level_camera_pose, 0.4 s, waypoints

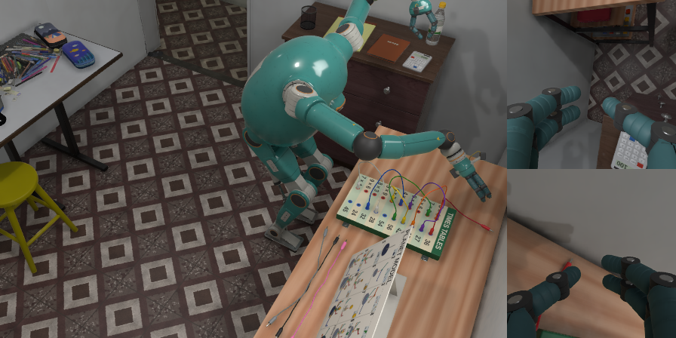R 792 1293 1128, 59 58 -56, -17 -59 -79, 21, tips 0 -20 145, 12 18 146, -12 19 147. L 722 1115 1860, 30 86 -41, -81 46 38, 22, tips 0 20 145, 12 -19 146, -12 -19 147. Base. Camera 2193, 0 72 69, 100 0 0
R698823532559558444483441421021t500500500i500500500m500500500 L681779715530586459419546538022t500500500i500500500m500500500 B500500500

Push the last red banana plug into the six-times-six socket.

R703845531559554440461454420021t500501500 Lt500500501i500501500
